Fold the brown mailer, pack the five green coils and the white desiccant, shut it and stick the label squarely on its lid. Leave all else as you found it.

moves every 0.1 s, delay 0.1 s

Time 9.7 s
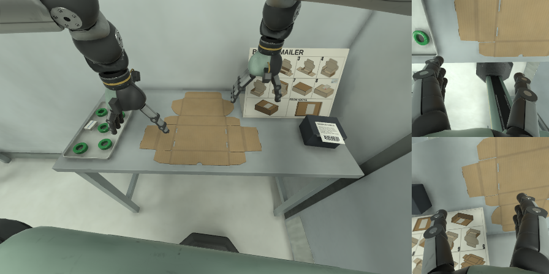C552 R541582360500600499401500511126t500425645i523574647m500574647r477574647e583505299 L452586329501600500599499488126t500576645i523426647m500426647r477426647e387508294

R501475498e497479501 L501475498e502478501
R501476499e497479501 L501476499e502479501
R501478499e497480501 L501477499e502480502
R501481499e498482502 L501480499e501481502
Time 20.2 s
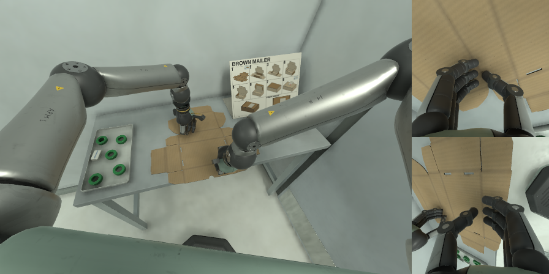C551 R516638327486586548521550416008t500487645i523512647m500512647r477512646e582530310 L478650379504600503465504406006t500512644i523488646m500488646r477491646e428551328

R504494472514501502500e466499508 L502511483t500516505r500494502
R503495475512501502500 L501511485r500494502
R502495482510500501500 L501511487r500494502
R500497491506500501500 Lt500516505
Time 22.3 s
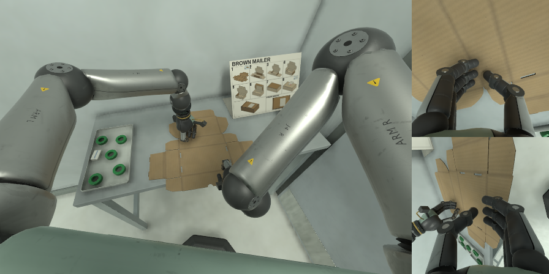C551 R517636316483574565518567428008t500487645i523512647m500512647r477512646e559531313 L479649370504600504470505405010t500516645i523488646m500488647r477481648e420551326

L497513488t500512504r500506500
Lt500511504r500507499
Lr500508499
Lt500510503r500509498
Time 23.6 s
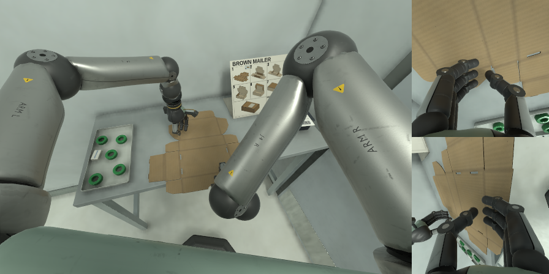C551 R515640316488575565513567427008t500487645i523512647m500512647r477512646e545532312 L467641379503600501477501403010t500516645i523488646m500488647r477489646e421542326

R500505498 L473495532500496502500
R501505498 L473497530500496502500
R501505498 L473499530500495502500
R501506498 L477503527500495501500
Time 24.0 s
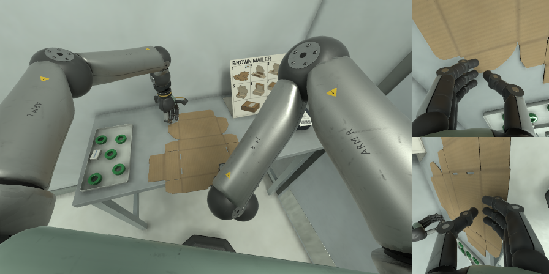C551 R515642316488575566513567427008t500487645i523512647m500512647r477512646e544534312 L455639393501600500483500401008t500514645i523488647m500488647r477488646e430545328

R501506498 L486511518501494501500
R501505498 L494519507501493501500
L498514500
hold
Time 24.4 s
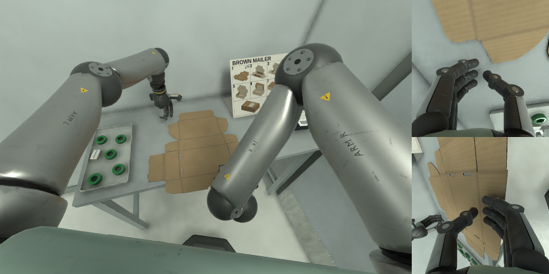C552 R515645315488575566513567427008t500487645i523512647m500512647r477512646e544536312 L449645400500600499492499400008t500514645i523488646m500488647r477488647e440553328

hold
hold
hold
L501499497
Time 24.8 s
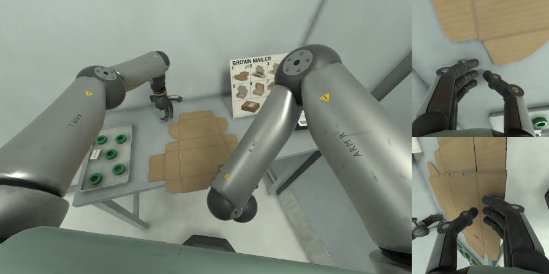C551 R515645315488575566513567427008t500487645i523512647m500512647r477512646e544536312 L449646401500600500492500400008t500514645i523488647m500488647r477488647e439553328

L501499495
L501498495
L500498496500499500500
hold
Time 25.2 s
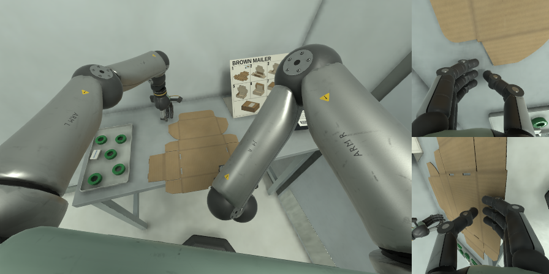C551 R515645315488575566513567427008t500487645i523512647m500512647r477512646e544536312 L449645400500600500493500400008t500514645i523488647m500488647r477488647e438553328

hold
Lt500505500i500503500m500503500r500503500
Lt500519500i500514493m500515493r500515493
Lt500528503m500514493r500514493
Lt500528503i500511494m500511494r500511494
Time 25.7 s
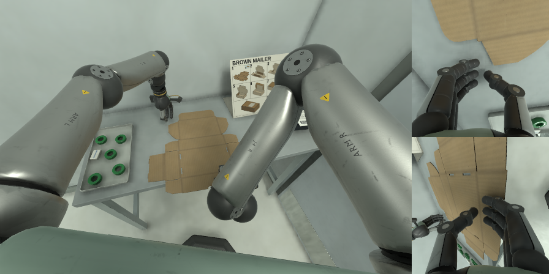C551 R515645315488575566513567427008t500487645i523512647m500512647r477512646e544536312 L449646400500600500493500400009t500522645i523495644m500495644r477495644e438553328

Lt500524501i500507494m500507494r500507494
Lt500519500
Lt500516500
Lt500512500
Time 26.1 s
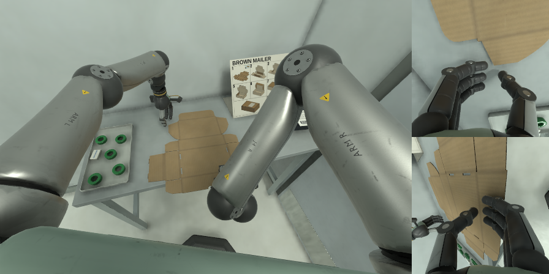C551 R515645315488575566513567427008t500487645i523512647m500512647r477512646e544536312 L449646400500600500493500400028t500551648i523505636m500505637r477505637e438553328

Lt500510500
Lt500510500i500501500
Lt500509499
Lt500509499
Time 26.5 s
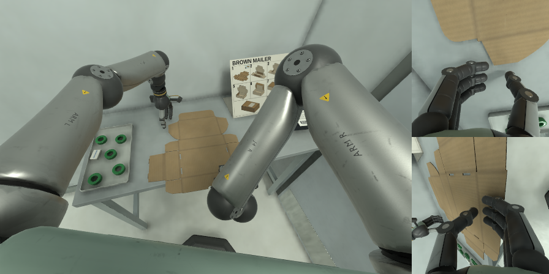C551 R515645315488575566513567427008t500487645i523512647m500512647r477512646e544536312 L449646400500600500493500400039t500561648i523505636m500505636r477505636e438553328

R501500498 Lt500510498
R501502498 Lt500509498
R501505498 Lt500509498
R501507498 Lt500509497
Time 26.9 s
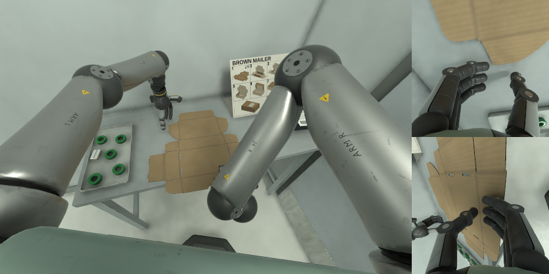C551 R515646315488575566513567427008t500487645i523512647m500512647r477512646e544537313 L449646400500600500493500400049t500572646i523506636m500505636r477505636e438553328

R500507498 Lt500509497
R500506498 Lt500510496
R501506498
R501507498 Lt500503498
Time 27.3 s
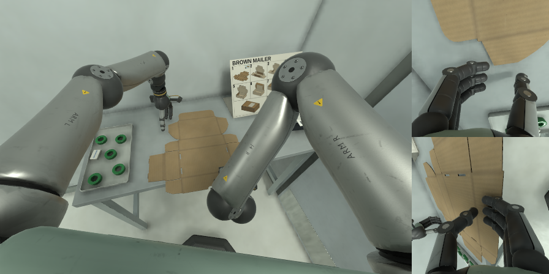C551 R515649315488575566513567427007t500487645i523511647m500511646r477511646e544540313 L449646400500600500493500400060t500582642i523506636m500505636r477505636e438553328

R501507498 Lt500501499
hold
Rm500502500r500502501 Lt500502499
hold
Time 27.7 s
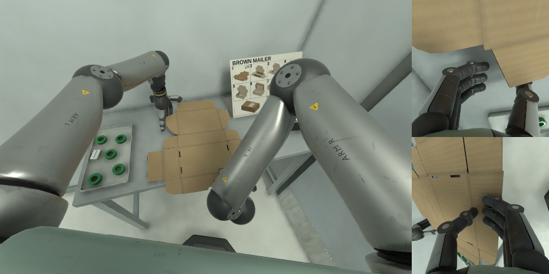C551 R515651315488575566513567426007t500487645i523511646m500511646r477511646e544542313 L449646400500600500493500400061t500584641i523506636m500505636r477505636e438553328

Rr500503501 Lt500501500
Ri500501500m500502501 L501499496t500499501
Rm500502501 L502499491499500500500t500498501
Rr500504502 L502499485498499500500t500498501
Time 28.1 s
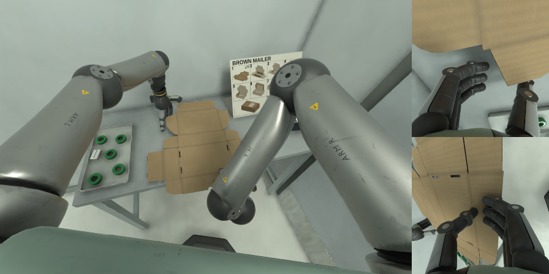C551 R515651315488575566513567426007t500487645i523511646m500511646r477511646e544542313 L449646399500600500493500400062t500585640i523506636m500505636r477505636e436552328

Rm500502501 L503499482497499499500
L503499482497499499500t500501500
Rm500502501 L503498483497498500500
Rr500504501 L503496484497498500500
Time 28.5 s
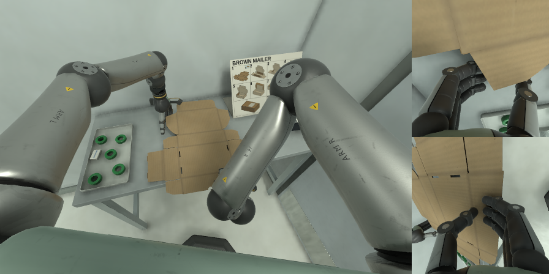C551 R515651315488575566513567427008t500487645i523512646m500512647r477511647e544542313 L450646393501600496495496400061t500584641i523506636m500505636r477505636e430550328

L502492488496499499500
L502489491495500499500e512495502
L501487494495500499500e517493502
L501486496496500500500
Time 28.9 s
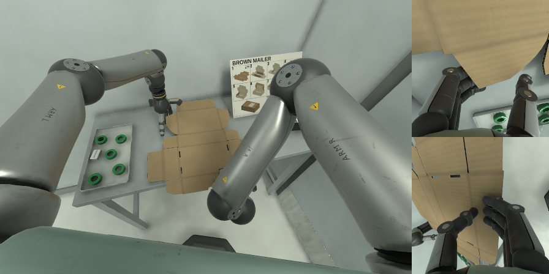C551 R515651315488575566513567426008t500487645i523512646m500512647r477512647e544542313 L451642388502599489496489401062t500585641i523506636m500505636r477505636e431547328

Rr500504501 L501490497498500500500
Rm500499500
Rr500503501
hold
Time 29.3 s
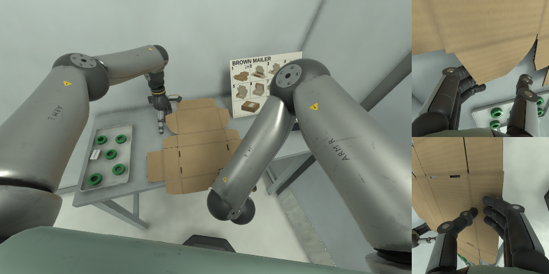C551 R515651315488575566513567426009t500487645i523512646m500513647r477513647e544542313 L451639388502599486496487401062t500585641i523506636m500505636r477505636e433546328

R500498498
R500488498r500502501
R499477499
R497472502500501500500r500498500 L501498497e503496500
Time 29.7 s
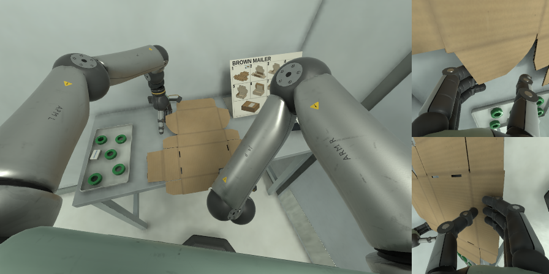C552 R515646315488575565513567426008t500487645i523512646m500512647r477515648e544538313 L451640388502599486496486401062t500585641i523506636m500505636r477505636e433547328

R497473508r500498499 L501497497
R496481522r500497499
R495490533
R496499535e537496500 L501499498
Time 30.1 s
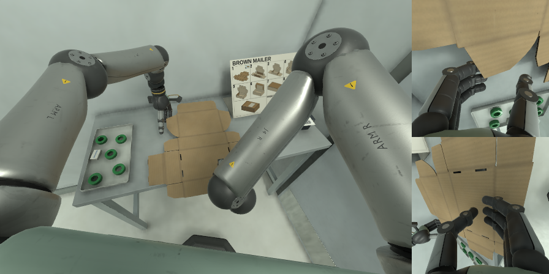C551 R513638323489575566512566426008t500487645i523512646m500512647r477513647e557529313 L451639388502599486496486401062t500585641i523506636m500505636r477505636e433545328

R496505530
R497512518 L499497497
R499518508
R500518501 L501498497
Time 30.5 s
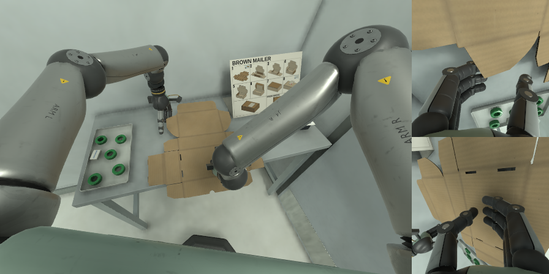C552 R511642334489575566512566426008t500487645i523512646m500512647r477512647e563533313 L451639388502599486496487401062t500585641i523506636m500505636r477505636e431544327

R501514499e506521504
R500512498e510521503 L501498497
R501513498500500500500e509519502 Li500500499
R501510499m500504501r500504501e505512501 Li500501498
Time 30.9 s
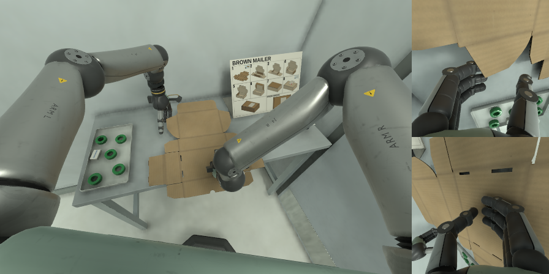C551 R511648334489574566512567427004t500487645i523509645m500508645r477508645e566540314 L451638387502599486496487401062t500585641i523505637m500505636r477505636e431544328

Ri500505502r500507502e501507501 Li500502497
Ri500507503m500509502r500509503 Li500503496
R501507500i500508503m500510503r500511504
Ri500509504m500511503r500512504 Li500504497
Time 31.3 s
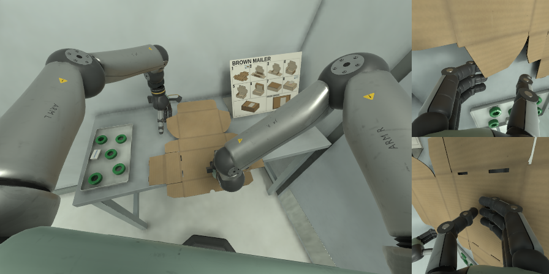C551 R511648335489575565513566426002t500487645i523507645m500506644r477506644e567540315 L451638388502599486496487401062t500585641i523506635m500505636r477505636e432544328

Ri500510504m500512504r500513504 Li500503499
R501508501i500511504m500513504r500514504 L501499496i500503501
R500509502i500512504m500513504r500514504e505514502 L502499492i500501503
R500510502i500512504m500514504r500515504e506516502 L503498488i500501502
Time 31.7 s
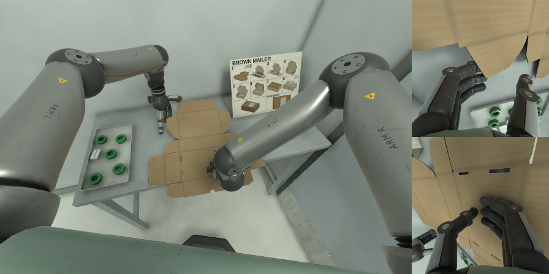C551 R511648335489575565513566426004t500487645i523509646m500508646r477508645e568541315 L451638387502599487496487401062t500585641i523506636m500505636r477505636e429544328

Rr500515504 L504497487
Ri500511503m500513503 L504493488501501500500i500504496
Rm500513503r500514504 L503485490503503500500i500504495
Ri500511503m500513503r500514504 L503480490504506499500
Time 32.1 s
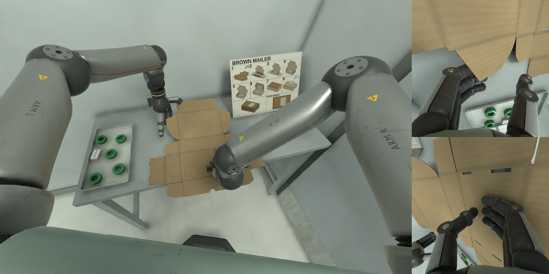C551 R511648336489576565513565426007t500487645i523511647m500511646r477510646e569542315 L452636382502599488495488401062t500585641i523504638m500505636r477505636e421540326

R501511500 L503479490504510498500i500503495
Rr500514504 L504479490502514497500i500504495
Rm500513503 L504478490500518496500i500504495
Rr500514503 L504483492499516496500i500504496e496486496
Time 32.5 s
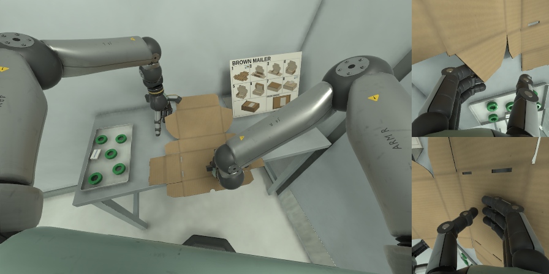C551 R511648336489575565513566426007t500487645i523511647m500511647r477511647e569541315 L454627378504600493477494403062t500585641i523505635m500505636r477505636e414534323

Rr500514503 Li500504498
L501498499i500504500
Ri500510502r500514503 Li500503502
Li500502503
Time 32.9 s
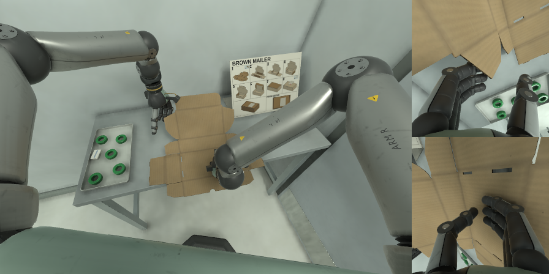C551 R511648336489575565513566426008t500487645i523512647m500512647r477511647e569542315 L454624376505600492467494406062t500585641i523507635m500505636r477505636e413532322

L503495495500506499500i500500502
L506487487500516497500e494487494
R501511499503500500500r500515503 L507483480500522495500i500500497e490480490
R501511499504500501500 L508483477500524494500i500497498e487482489
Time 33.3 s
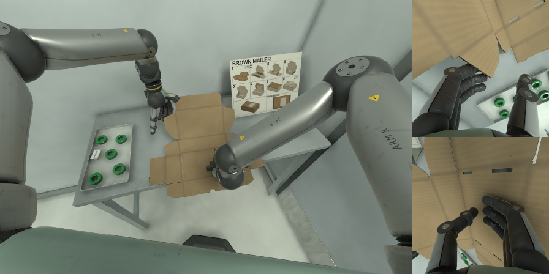C551 R511648336489575565513566426008t500487645i523512647m500512647r477512647e569542315 L456621373507599491452495412062t500585641i523505639m500505636r477505636e410526319

L509486476500524494500i500496498e487488490
Rr500514503 L509489476500524493500i500498498e487492491
R501511499503500500500 L510492474498524493500i500503496
L510494473497524492500i500507495
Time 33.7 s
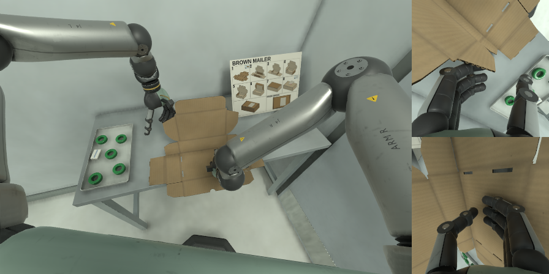C551 R511648336489574567512567427008t500487645i523512647m500512647r477512647e569542315 L460615360514598487421503439062t500585641i523501637m500505636r477505636e404522315

R501512499503500501500i500509503 L510497473496523492500i500512494
R501511499503500501500 L510500472495523492500i500510496
R501511499503500500500 L514504475495520494500i500508499
R501512499503500500500m500511503 L519507480495515498500i500504502
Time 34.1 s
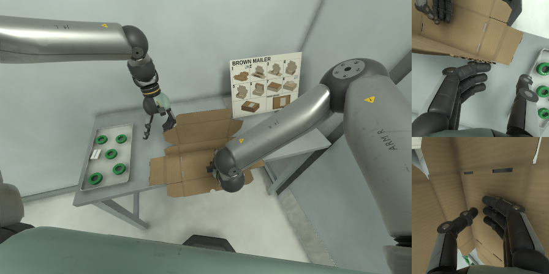C551 R511647336488573568512569428008t500487645i523513647m500512647r477512647e568543315 L464615350518596477407509465062t500585641i523510632m500505636r477505636e402523315

R501511499503499501500r500513503 L524511486496510503500i500498505
R501511499503500501500i500508502 L526517493498505506500i500488508
R501512499503500501500 L523521500499503507500
R501512499 L516525505499502506500i500490504
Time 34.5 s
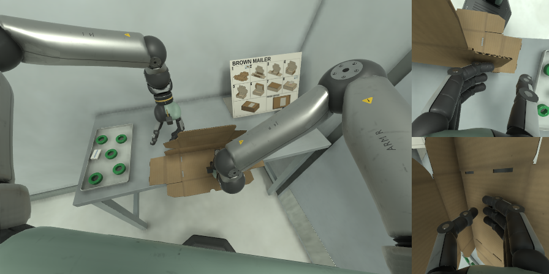C551 R511647336488572569512570430008t500487645i523513647m500512647r477512647e568544315 L473621345510595470403503478062t500585641i523509636m500505636r477505636e415525321

R501511499503500501500i500508502 L510528509499501505500i500492501
L505529511500501504500i500492500
R501511499503499500500 L502529511500501504500i500494499
R501511499503499500500i500508502m500511502 L501528510500501504500i500498499
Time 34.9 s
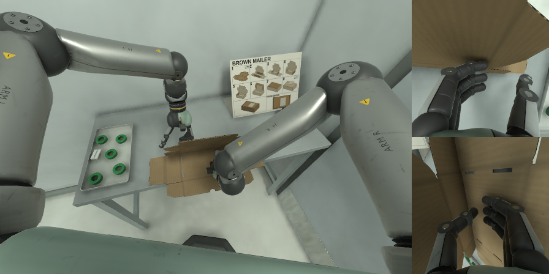C551 R511647336488571570512571430008t500487645i523512647m500512647r477512647e568544315 L477633348502595469402496480062t500585641i523502636m500505636r477505636e427532326

R501511499503500501500r500513502 L500523507500501503500i500503499
Rm500510502 L500511504i500507500
Li500508500
Ri500508502m500511503 Li500508500
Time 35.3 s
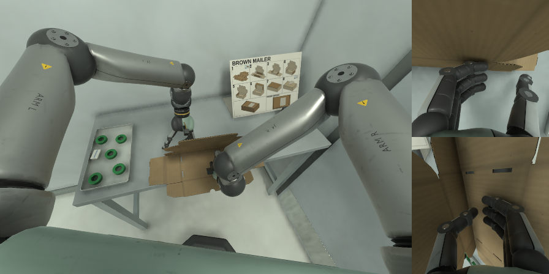C551 R511647335487570571511572431008t500487645i523512647m500512646r477511646e567545315 L477640351499595468402492482062t500585641i523505635m500505636r477505636e431535327

Li500507500
R501511500502499500500 L500502498500500501500i500503502
Rr500514503 L501504495500501502500i500498502
L502506493500501503500i500492503
